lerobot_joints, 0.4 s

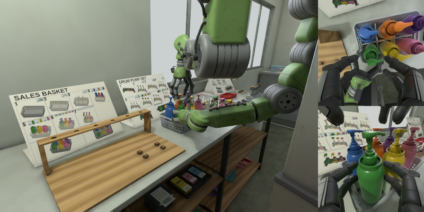R joints -54 -11 22 65 76 84 -14, 504 -12 937, 92 -31 -24, -32 -95 0, 58, tips 19 -37 146, 18 36 146, -18 39 146, -18 -39 146. L joints -26 0 78 26 133 131 -107, 510 -11 1045, 0 0 -100, 7 -100 0, 59, tips 18 38 147, 18 -37 147, -18 -38 147, -18 38 147. Torso joints 841. Base. Camera -221 522 1276, 84 -45 -31, -48 -88 0
{"right_j1.pos": -54.0, "right_j2.pos": -10.6, "right_j3.pos": 22.2, "right_j4.pos": 65.0, "right_j5.pos": 76.3, "right_j6.pos": 83.6, "right_j7.pos": -14.5, "right_grip.pos": 46, "right_thumb_x.pos": 18.7, "right_thumb_y.pos": -37.3, "right_thumb_z.pos": 145.8, "right_index_x.pos": 18.4, "right_index_y.pos": 36.3, "right_index_z.pos": 145.9, "right_middle_x.pos": -18.4, "right_middle_y.pos": 38.7, "right_middle_z.pos": 145.8, "right_ring_x.pos": -18.4, "right_ring_y.pos": -39.0, "right_ring_z.pos": 146.0, "left_j1.pos": -26.1, "left_j2.pos": -0.4, "left_j3.pos": 78.4, "left_j4.pos": 25.8, "left_j5.pos": 132.5, "left_j6.pos": 130.5, "left_j7.pos": -107.4, "left_grip.pos": 47, "left_thumb_x.pos": 18.4, "left_thumb_y.pos": 37.7, "left_thumb_z.pos": 146.6, "left_index_x.pos": 18.4, "left_index_y.pos": -37.4, "left_index_z.pos": 146.6, "left_middle_x.pos": -18.4, "left_middle_y.pos": -37.5, "left_middle_z.pos": 146.7, "left_ring_x.pos": -18.4, "left_ring_y.pos": 37.6, "left_ring_z.pos": 146.7, "t1.pos": 841.2, "forward.pos": 0.0, "left.pos": 0.0, "turn_left.pos": 0.0}

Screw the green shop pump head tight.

{"right_j1.pos": -55.3, "right_j2.pos": -11.0, "right_j3.pos": 22.4, "right_j4.pos": 65.3, "right_j5.pos": 75.9, "right_j6.pos": 85.2, "right_j7.pos": -15.0, "right_grip.pos": 54, "right_thumb_x.pos": 18.7, "right_thumb_y.pos": -42.0, "right_thumb_z.pos": 146.8, "right_index_x.pos": 18.4, "right_index_y.pos": 42.2, "right_index_z.pos": 146.9, "right_middle_x.pos": -18.4, "right_middle_y.pos": 47.5, "right_middle_z.pos": 146.8, "right_ring_x.pos": -18.4, "right_ring_y.pos": -46.6, "right_ring_z.pos": 147.0, "left_j1.pos": -25.6, "left_j2.pos": -0.3, "left_j3.pos": 79.4, "left_j4.pos": 25.2, "left_j5.pos": 131.9, "left_j6.pos": 131.5, "left_j7.pos": -108.4, "left_grip.pos": 47, "left_thumb_x.pos": 18.4, "left_thumb_y.pos": 38.2, "left_thumb_z.pos": 146.6, "left_index_x.pos": 18.4, "left_index_y.pos": -37.7, "left_index_z.pos": 146.6, "left_middle_x.pos": -18.4, "left_middle_y.pos": -38.2, "left_middle_z.pos": 146.7, "left_ring_x.pos": -18.4, "left_ring_y.pos": 37.8, "left_ring_z.pos": 146.7, "t1.pos": 841.2, "forward.pos": 0.0, "left.pos": 0.0, "turn_left.pos": 0.0}
